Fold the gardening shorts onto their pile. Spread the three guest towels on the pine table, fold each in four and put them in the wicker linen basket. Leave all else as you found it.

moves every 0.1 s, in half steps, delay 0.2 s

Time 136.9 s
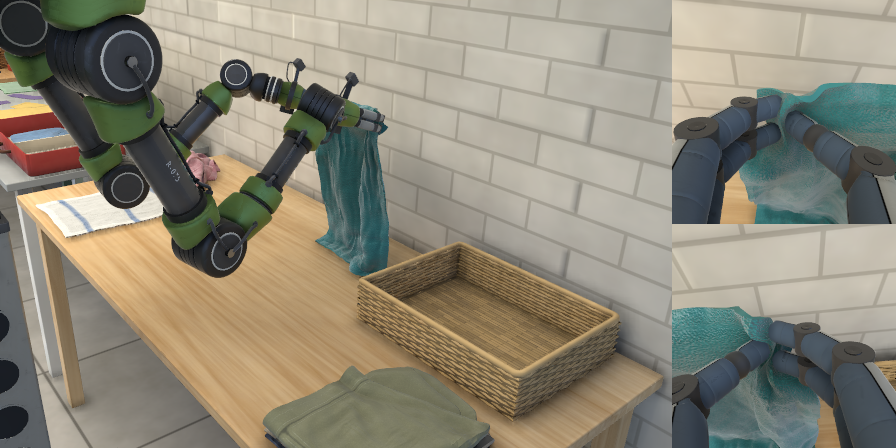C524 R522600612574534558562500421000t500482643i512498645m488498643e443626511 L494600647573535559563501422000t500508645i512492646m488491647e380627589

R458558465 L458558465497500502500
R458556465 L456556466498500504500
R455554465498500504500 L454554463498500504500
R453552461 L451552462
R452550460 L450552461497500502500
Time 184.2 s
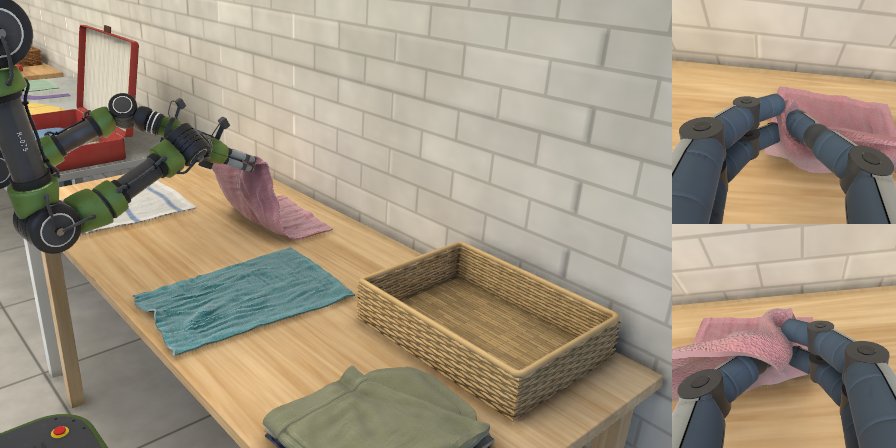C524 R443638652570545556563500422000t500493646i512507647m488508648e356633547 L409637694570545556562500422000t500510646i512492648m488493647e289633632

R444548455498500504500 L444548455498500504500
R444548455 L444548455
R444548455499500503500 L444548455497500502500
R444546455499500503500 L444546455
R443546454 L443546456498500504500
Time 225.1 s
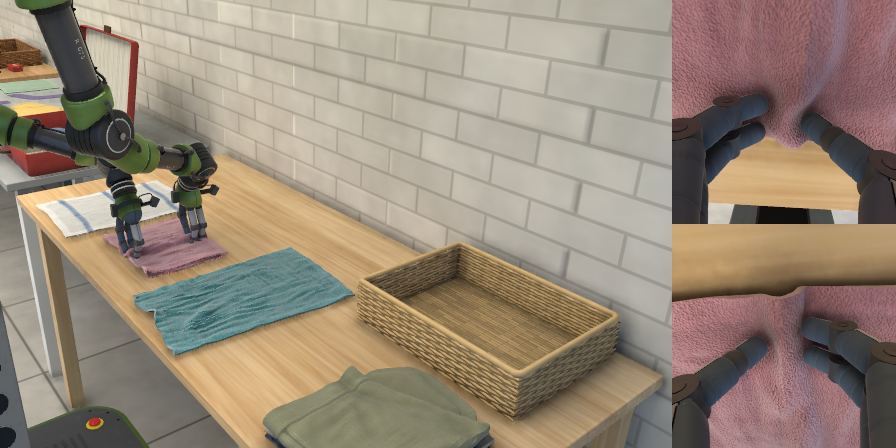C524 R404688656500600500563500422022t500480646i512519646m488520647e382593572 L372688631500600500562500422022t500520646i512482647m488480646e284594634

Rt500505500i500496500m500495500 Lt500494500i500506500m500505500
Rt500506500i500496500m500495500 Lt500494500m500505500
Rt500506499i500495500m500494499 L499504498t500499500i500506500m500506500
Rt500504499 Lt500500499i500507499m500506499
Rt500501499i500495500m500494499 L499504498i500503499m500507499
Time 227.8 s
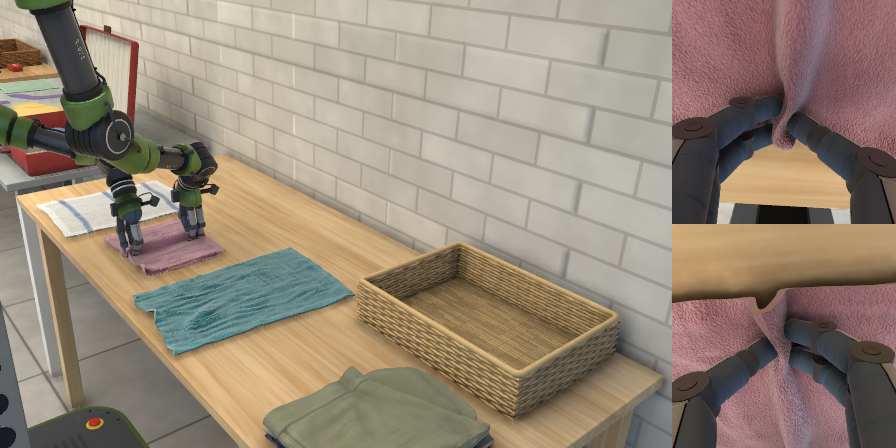C524 R405687656500600500563500422003t500488644i512508646m488509646e382593571 L372687631500600500562500422003t500510644i512491646m488490645e283594633

R497456502504500502500 L494460502504500502500
R493456504 L493458504504502502500
R491456508505500504500 L491456508505502504500
R488458515505500504500 L489458512505500504500
R484458520506500506500 L484460515506500506500
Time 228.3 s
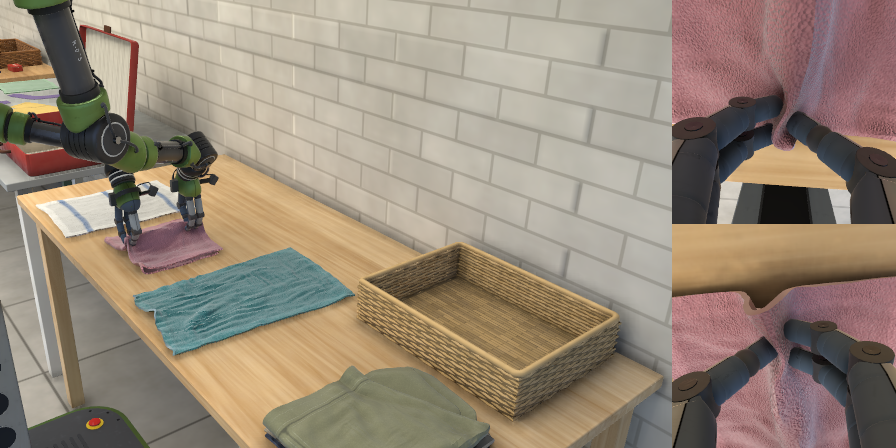C524 R404679656498600502563503422003t500488644i512508646m488509646e380594568 L372679632499600501562502421003t500510644i512491646m488490645e280593633

R481458522508502504500 L482460519507500507500
R479460523508502504500 L478460521507500507500
R479460523509502506500 L478460524509500506500
R479460523509500506500 L478462524509500506500
R479460523509500506500 L479460523510500508500t500477487
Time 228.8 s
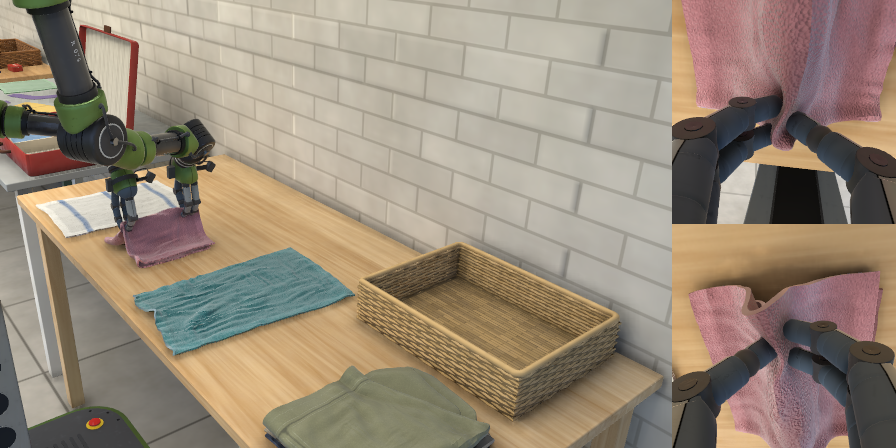C524 R400670661495600506562508422003t500488644i512508646m488509646e380594567 L368671636495600506562508422003t500510644i512491646m488490646e277593632

R479456523509500506500 L481456522510500508500
R478454524510500508500 L478454521510500508500m500518491
R478450524510498508500 L478452524510498508500
R478450524511498510500 L477452523512498507500
R479454523511498510500 L480454520512496507500
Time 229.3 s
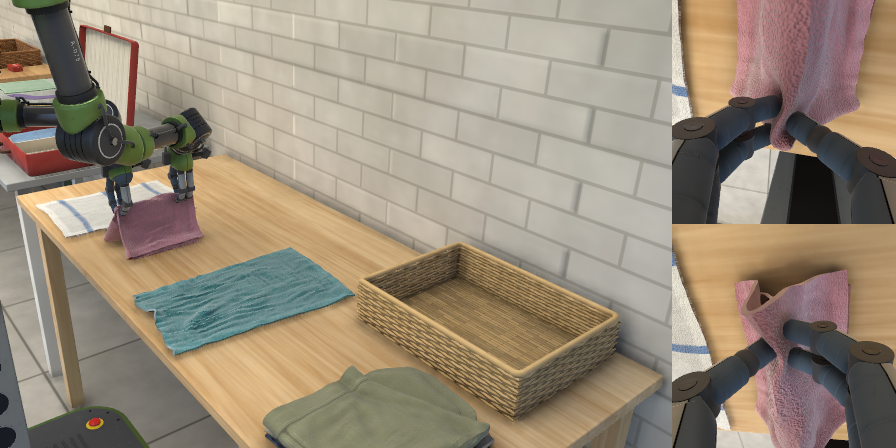C524 R396662667490599513561516423003t500488644i512508646m488509646e379594567 L364662641490599513561516422003t500510644i512491646m488490646e275592630

R483460518513498508500 L483460518513498508500
R490472511513498508500 L490472511513498508500
R498486501510498508500 L497486502511500510500
R508504490508500509500 L508504487508500509500
R516518477507502507500 L517518475505502508500
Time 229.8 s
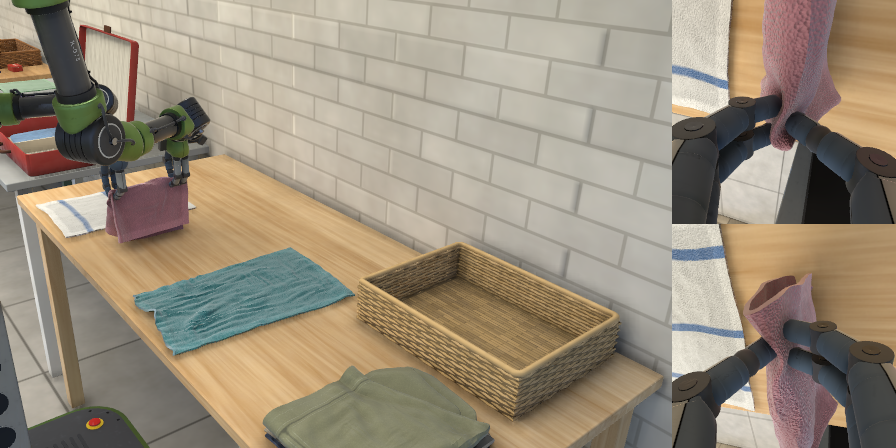C524 R392654671484596521561526425003t500488644i512508646m488508645e379594567 L360654646484597521561526425002t500510643i512490646m488490646e274592631

R524528467507502507500 L523526466505502508500
R526530464506502506500 L526528464505504508500
R527528465506502506500 L526528464506502506500
R525526465506502506500 L525526465506502506500
R523524466509502506500 L523526466506500506500
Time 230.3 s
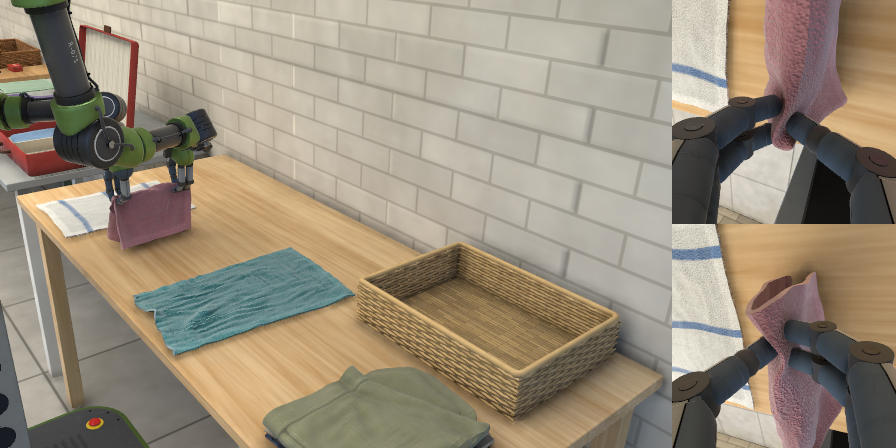C524 R396659666479594525559533426003t500488644i512507645m488508645e379595563 L364659641479594526558533426002t500509643i512490646m488490646e281594636

R524522467509500506500 L524524467508500504500
R524522467508500504500i500481491 L524524467508500504500
R524522467508500504500 L523522466508500504500
R524524467507500503500 L525522465505500504500
R526524466507500503500 L525522465505498504500
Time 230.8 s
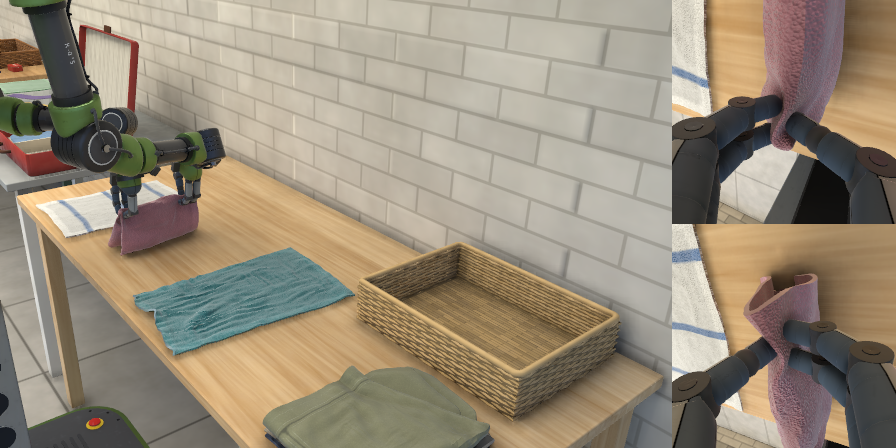C524 R401664660475592531557540428003t500488644i512507645m488508645e379595561 L370665634475592531557540428002t500509643i512490646m488489646e289595638

R524522467505500504500 L525522465505498504500
R526522466506500506500 L523522466505500504500
R526520466506500506500 L523522466505500504500
R526520466506498506500 L523520466505500504500
R524520467506498506500 L524520467508500504500
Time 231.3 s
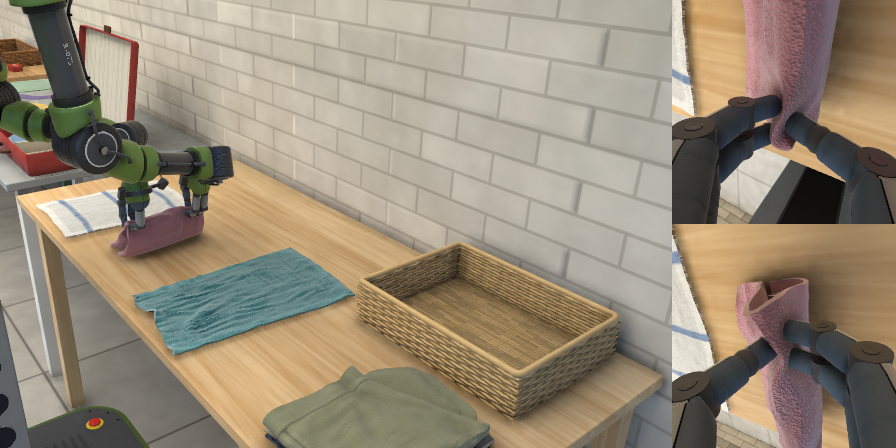C524 R406669653473590534556544430003t500488644i512507645m488508645e380595560 L375669628472590534556544430002t500509643i512490646m488489646e297596637

R524520467506498506500 L526520466508500504500
R524520467506498506500 L525520465
R526520466506498506500 L525520465505500504500
R526520466507498507500 L523520466505500504500
R526520466507498507500 L526520466506500501500
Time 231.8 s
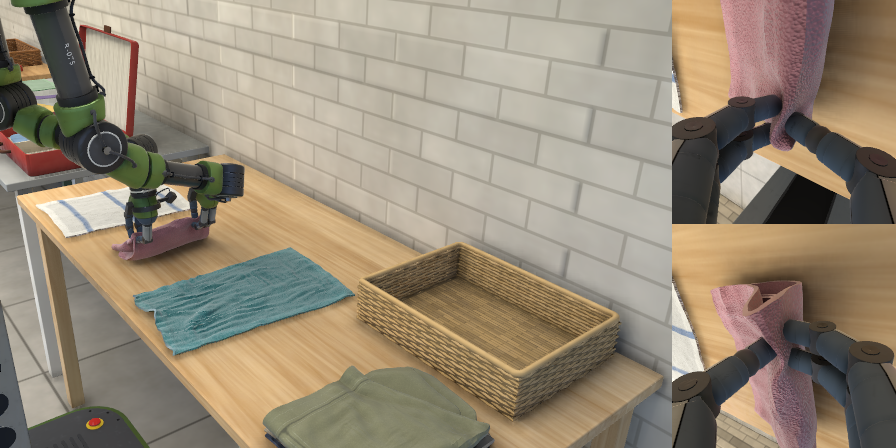C524 R412674646468587538555550433003t500488644i512507645m488508645e383595560 L380674621469587539554550432002t500509643i512490646m488489646e307596635

R526520466507498507500 L523520466504500499500
R524518467506498506500 L523520466504500499500
R522518469506498506500 L521518467504500499500
R522516471506498506500 L521516470
R520514475505498504500 L519512474504500499500
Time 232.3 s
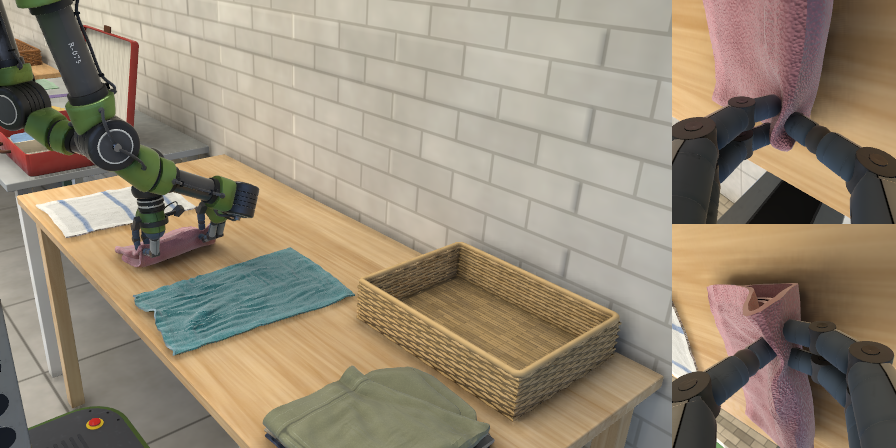C524 R418679639463583542553556436002t500488644i512507645m488508645e390593563 L386680613468585542553553434002t500509643i512490646m488489646e319595630

R516510477505498504500 L515510478
R514508481 L511508481503500501500
R509506485503500501500 L507506486501498502500
R506502491 L503502491
hold
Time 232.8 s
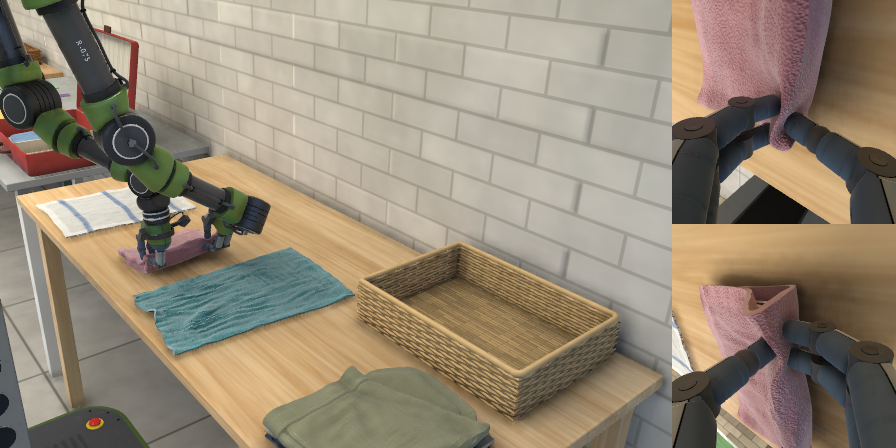C524 R422683634460580545552560439002t500488644i512507645m488508645e397592565 L390683609468583545553555436002t500509643i512490646m488489646e325593627

L499498498500500500500
hold
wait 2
R501494497t500521489i500485493m500485493 L499496496t500482490i500517491m500516492
R503494493t500508495i500497497m500497497 L501496494t500495497i500505496m500505496
R503492491t500493500i500512501m500511501 L503494491t500511502i500492500m500492500
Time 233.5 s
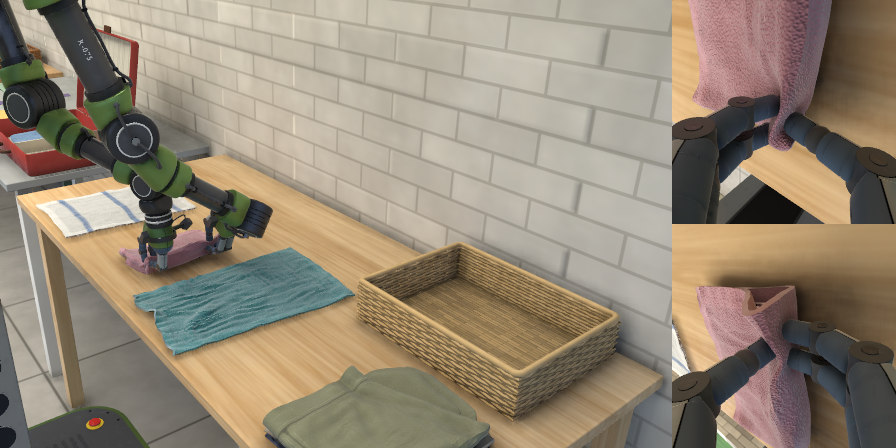C524 R423683633460580545552561439002t500488644i512507645m488508645e398591565 L391683608467583545553556436002t500509643i512490646m488489646e327592625

R505492489t500488501i500517501m500516501 L503494491t500516503i500487500m500488500
R505494489t500486502i500517502m500516502 L505494489t500517503i500486501m500487501
R505494489i500510501m500510501 L506494491i500491501m500492501
R503494491t500497500i500503500m500503500 L506494491t500504500i500497500
R503492491 L506492491t500499500m500500501
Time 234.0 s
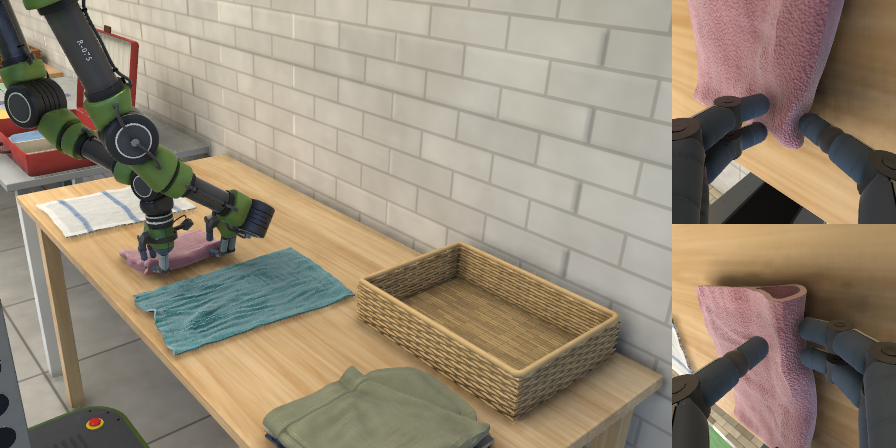C524 R424683631460580546552561439026t500478645i512521646m488521646e398591564 L392683606467583545553556436026t500522645i512479646m488479646e328592625

R505484489496500498500i500499500m500499500 L507484488498500497500t500499500m500501500
R507474486491500494500 L508474487493500493500t500499500m500501500
R511466483489500490500 L509466485489500490500
R511462483488500489500 L509464485489500490500
R505458489485498488500 L507460488485500488500
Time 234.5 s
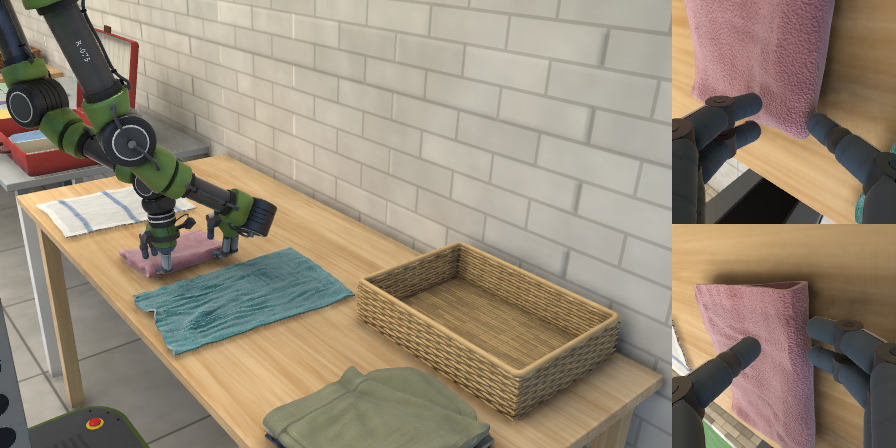C524 R426681629461581544552559438033t500474645i512524647m488524647e396592563 L394681603468584544554554436032t500525645i512476646m488476647e329592624

R501456494484498487500 L502458496484500487500
R497454499480500484500 L498454501480500484500
R497454502482500483500 L495456503480502484500
R495466503 L494466502
R497480502494500494500 L496482501493500493500
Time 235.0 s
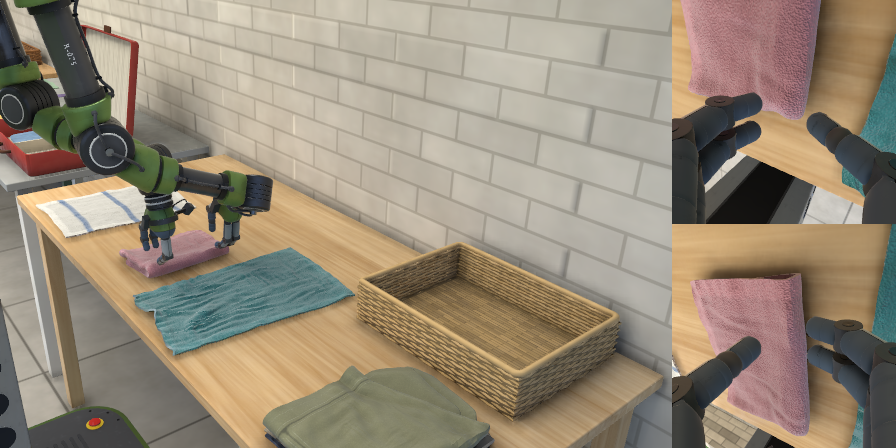C524 R428672627469589533558545432033t500474645i512524647m488524647e385595558 L396672601477592533559540430032t500525645i512476646m488476647e319594629

hold
hold
hold
hold
hold
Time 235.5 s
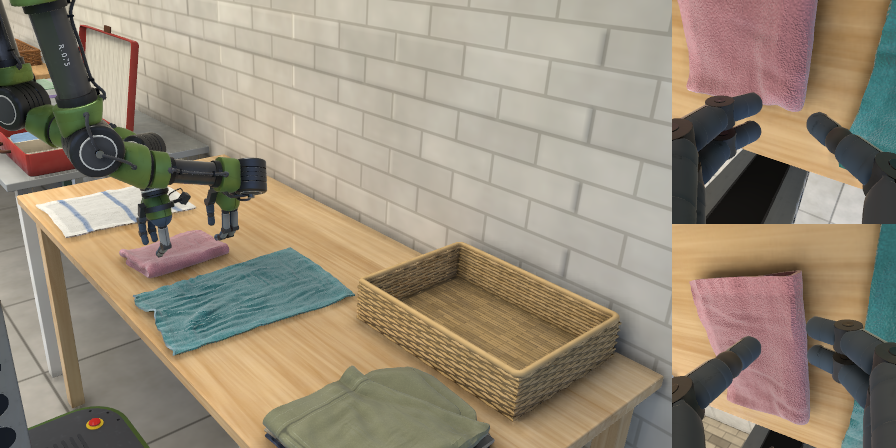C524 R428669627473592529559540430033t500474645i512524647m488524647e383595557 L396670601481594528560534428032t500525645i512476646m488476647e317595630

hold
R494496502 L496498501
hold
R496498501
hold
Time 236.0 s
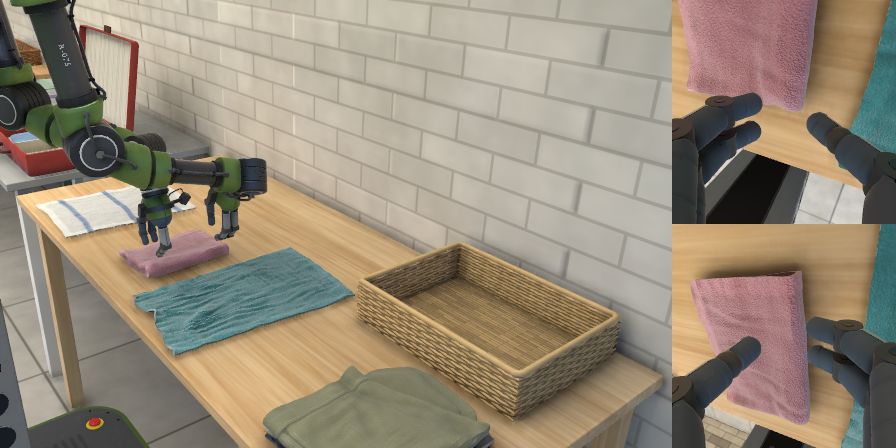C524 R427669627473592529559540430033t500474645i512524647m488524647e383595557 L395670601481594528560534428032t500525645i512476646m488476647e317595630

hold
B500503500
B498512500
B496524501
B495537502
L488494508 B494548502
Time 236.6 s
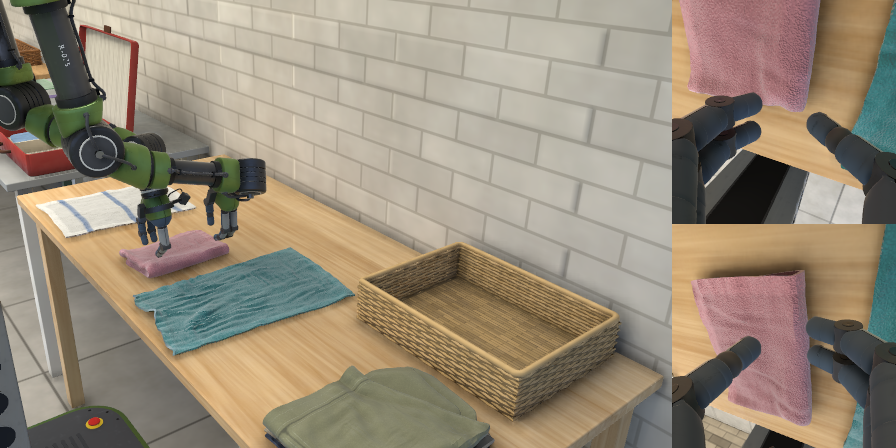C524 R426670629472591530559540430033t500474645i512524647m488524647e379595560 L394670603480594529560535428032t500525645i512476646m488476647e313595634

B492556502
B491561502
B491563502
B491562502
L502498496 B492559502
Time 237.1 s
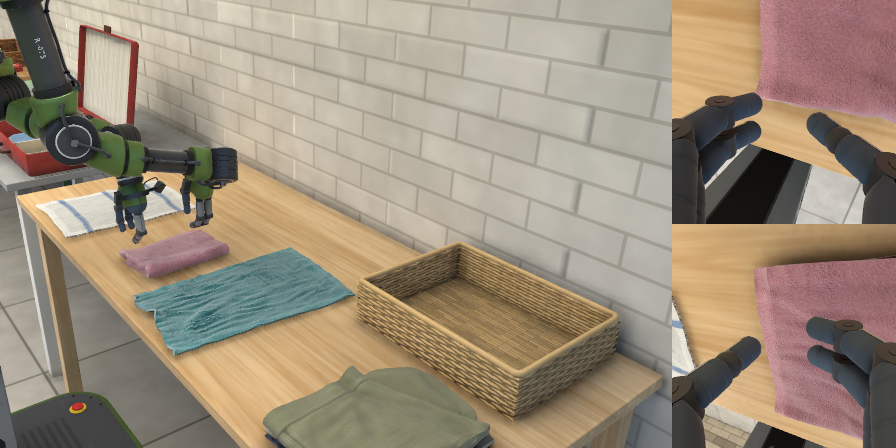C524 R403669650473592529560540431033t500474645i512524647m488524647e357595581 L371670624481594528561534428032t500525645i512476646m488476647e290595654

B493553502
B494545502
B495535501
R501498494500500500500 B497523501
R503498493 L503498493501500502500 B498510500
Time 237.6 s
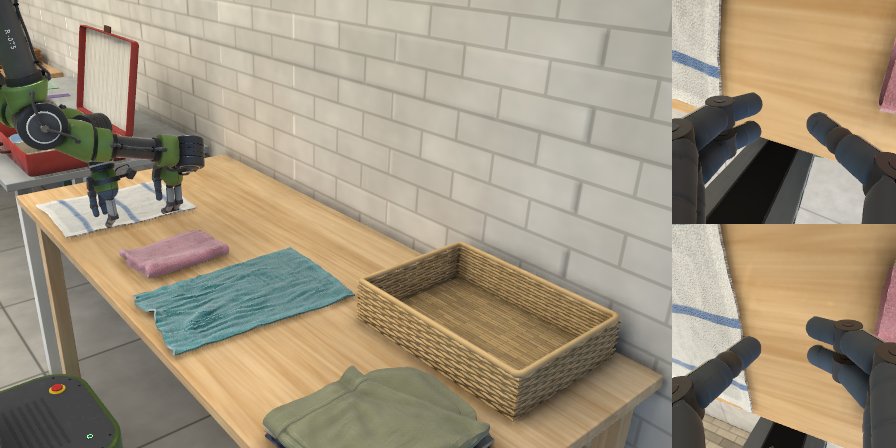C524 R383669669473592529561540431033t500474645i512524647m488524647e341595598 L352670643481594528561534428032t500525645i512476646m488476647e273595670

hold
hold
hold
hold
hold
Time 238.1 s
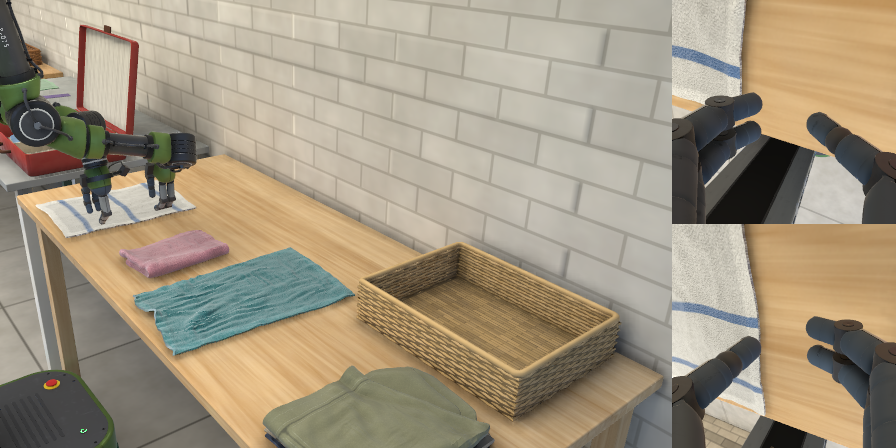C524 R379670672472592529561540431033t500474645i512524647m488524647e336595602 L348670646480594528561534429032t500525645i512476646m488476647e269595674

R492496505499498496500t500496500i500504500m500504500 L488496515497504499500t500503500i500496500m500496500 B500500500
R492496505500494493500t500494500i500506500m500506500 L485496522496508498500t500506500i500493500m500493500
R491496504500490488500i500506500 L482496531494514499500i500494500m500494500
R489496505500486486500 L479496540493518497500
R486498507500482481500 L470498553492522498500
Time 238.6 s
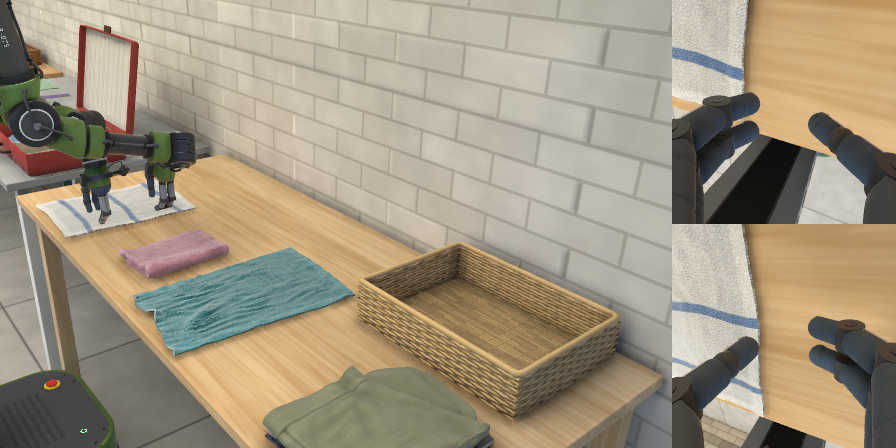C524 R379670673474592528563538432040t500470645i512528647m488528647e335595601 L346670648481594527559533427040t500529645i512472646m488472647e266595675

R482496512500480478500 L467498562492526498500
R478496514498476475500 L462498570492530498500
R479496516498474475500 L459498577491532497500
R478498514498472475500 L459498580492534496500
R478498514498470475500 L460498581492534496500
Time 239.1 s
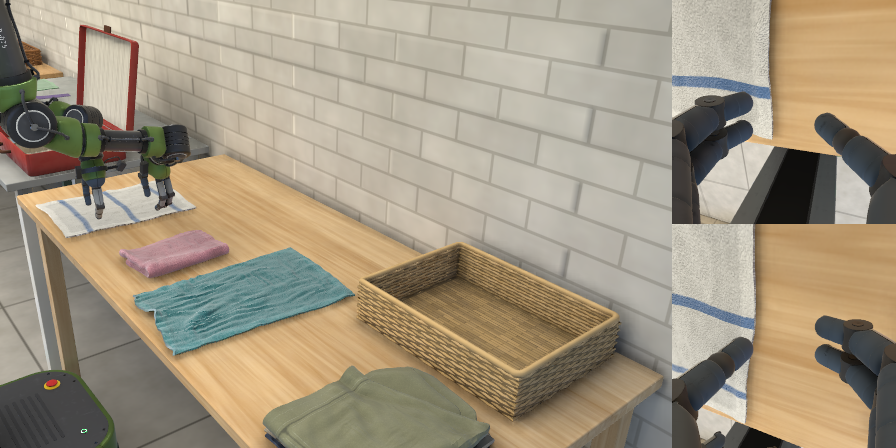C524 R376670675484596524577527442045t500469645i512530647m488530647e332596600 L341670660487596524545528415044t500531645i512470647m488470647e255596679

R477498513496470476500 L462498580493536497500
R477498513495468477500 L462500580493536497500
R477498513496468479500 L463500579493538497500
R478498514496466479500 L465500578493540497500
R478500514495466482500 L468500576495540496500
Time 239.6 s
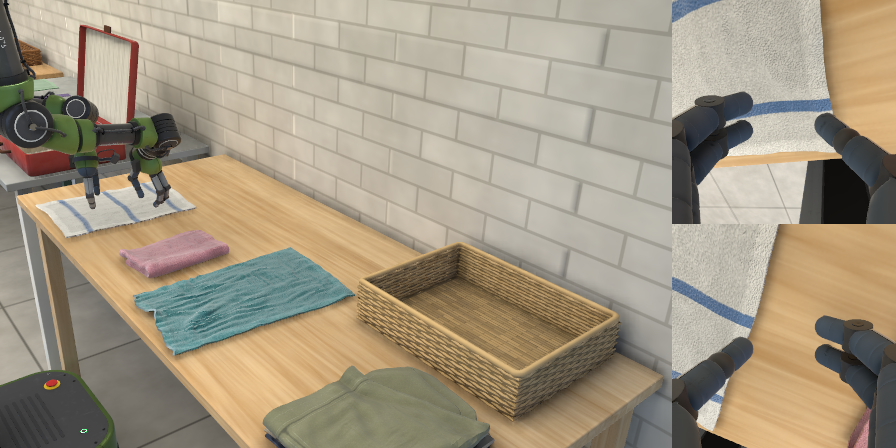C524 R372670678496598520590513458045t500469645i512530647m488530647e331596600 L333670676495598521525522406044t500531645i512470647m488470647e247596679

R477500513495466484500 L471498572495540496500
R477500513493466486500 L472500571495540496500
R477500513492466488500 L474500570495540496500
R477502513491464489500 L477504570498540497500
R479506511492464491500 L478506569498538497500
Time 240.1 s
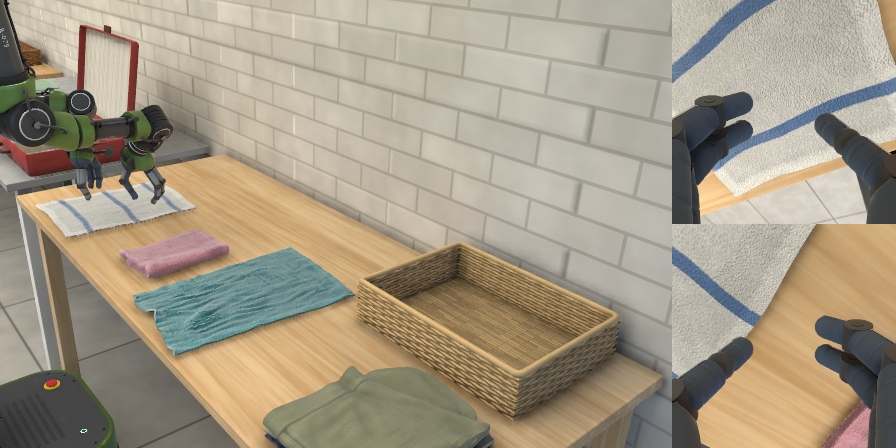C524 R368670681505599516599498484045t500469645i512530647m488530647e331596603 L327670694504599516494516401044t500531645i512470647m488470647e245596676

R479510511493464493500 L480510568499538498500
R478514510491464494500 L481514565499538498500
R478518510491464497500 L482518564500538500500
R479522511489462498500 L482522564503536501500
R478526510490462499500 L484524563503536501500
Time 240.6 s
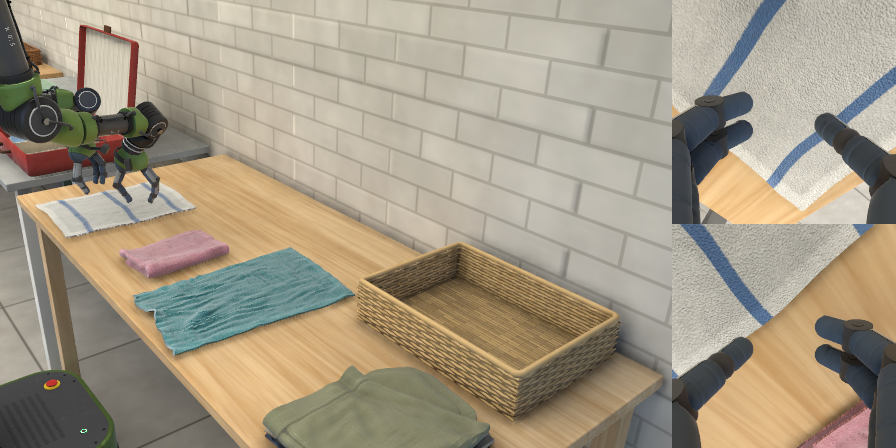C524 R363673683507599511599491511045t500469645i512530647m488530647e333595608 L322673708510599511467514407044t500531645i512470647m488470647e250596677

R479528511490462499500 L486528562504534502500
R478530510490464499500 L489530560502534503500
R479530509491466501500 L491530556502536506500
R481528508491466504500 L492530550501536509500
R483528507492468505500 L495528547499534510500
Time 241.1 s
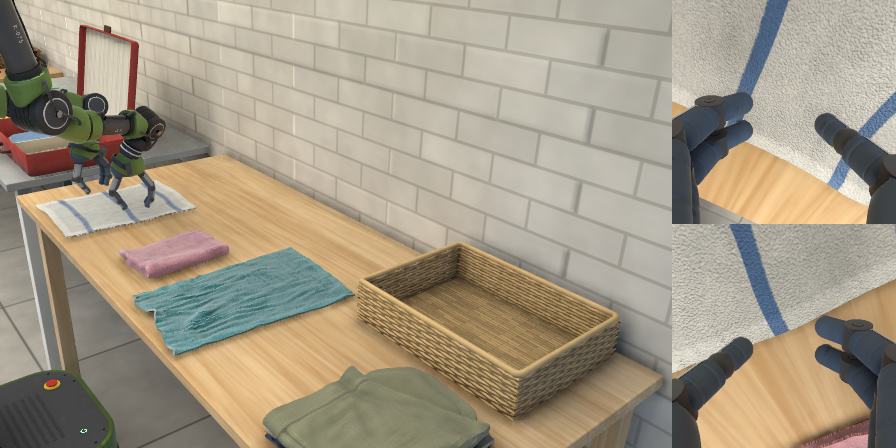C524 R359679686506600506593492535045t500469645i512530647m488530647e335593615 L320679721512599510446515417044t500531645i512470647m488470647e256596680

R484524505493472504500 L497526540496532512500
R486522504493476504500 L500522536493528514500
R489516502495480503500 L500518529491524515500
R491512501498484504500 L500514522490518514500
R493506500499490503500 L499508513492512510500
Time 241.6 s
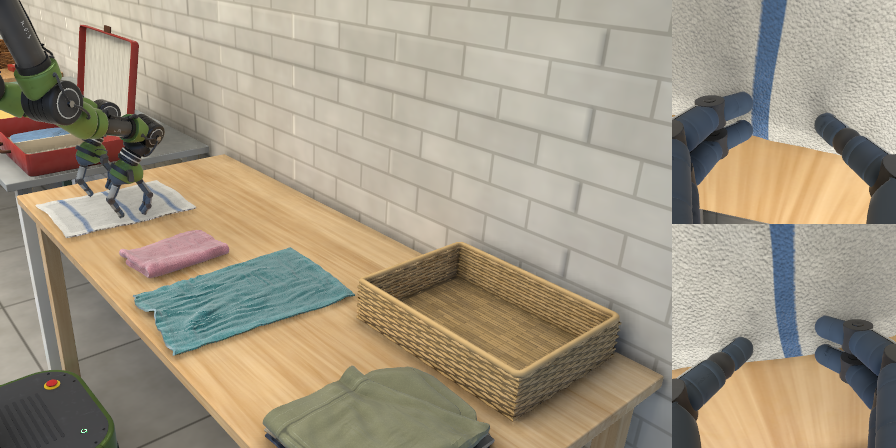C524 R356686687502600501582498557045t500469645i512530647m488530647e339589627 L319686731506600504425507434044t500531645i512470647m488470647e268594691

hold
hold
L499496498
hold
hold
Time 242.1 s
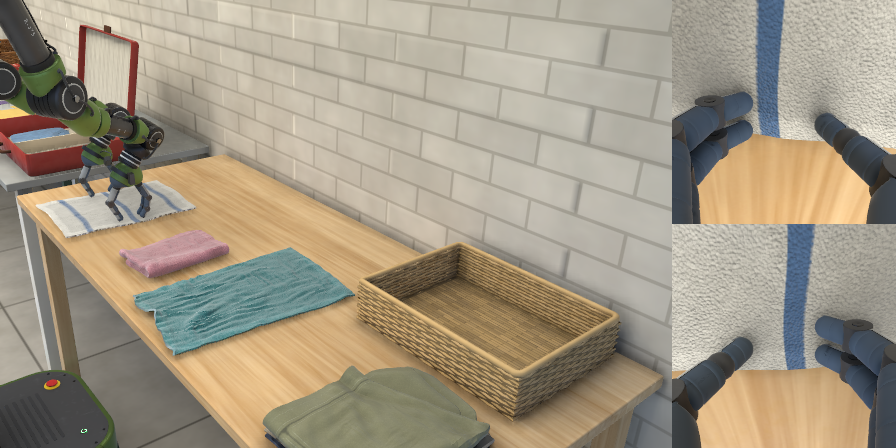C524 R355687688500600500579500562045t500469645i512530647m488530647e339589629 L319688734500600500421500439044t500531645i512470647m488470647e273593695

hold
hold
R503496498 L502496496
hold
hold
hold
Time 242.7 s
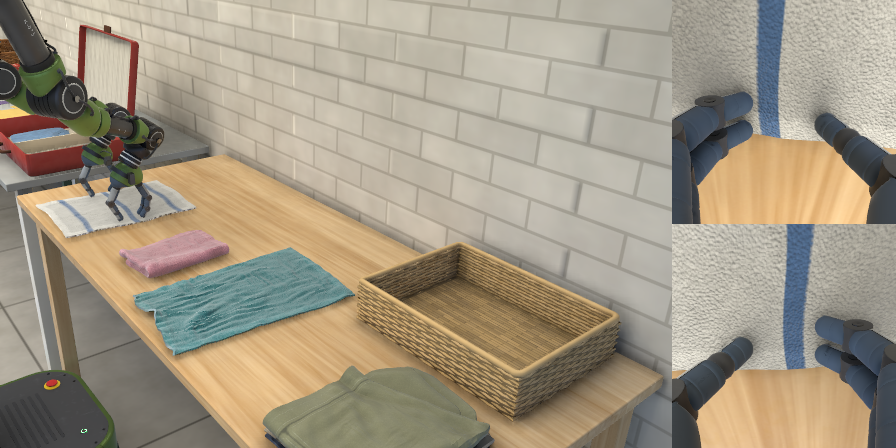C524 R355687688500600500579500561045t500469645i512530647m488530647e339589629 L319688733500600500421500439044t500531645i512470647m488470647e273593695

hold
R499498498
R499500498 L499500498
R499502498 L499502498
R499504496 L499502498
R499504496 L499502498
L499502498
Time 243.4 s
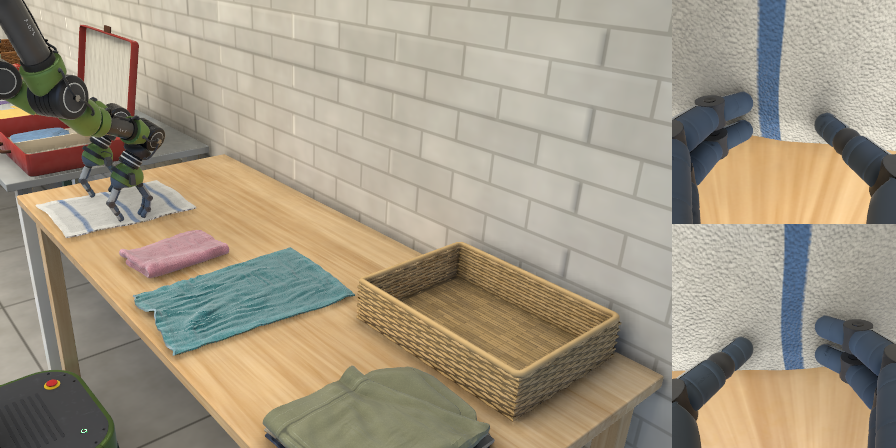C524 R355688688500600500579500561045t500469645i512530647m488530647e340588629 L319688733500600500421500439044t500531645i512470646m488470647e273593695

R499502498 L499504498
R498502497
Lm500499500
Rm500501500
L499500498
